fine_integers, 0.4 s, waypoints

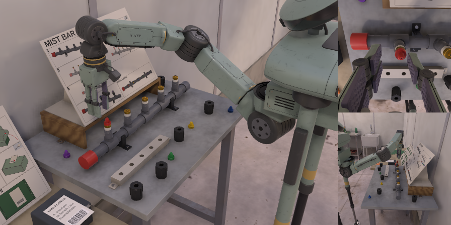R 676 274 176, 0 0 -100, 1 -100 0, 38. Base. Camera -69 1019 798, 47 -71 -53, -83 -55 0
67583,27351,17645,-31408,-146,51,3756,0,0,0

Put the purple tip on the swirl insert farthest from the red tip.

73720,33033,13834,-31368,-150,-35,3757,3,17,1
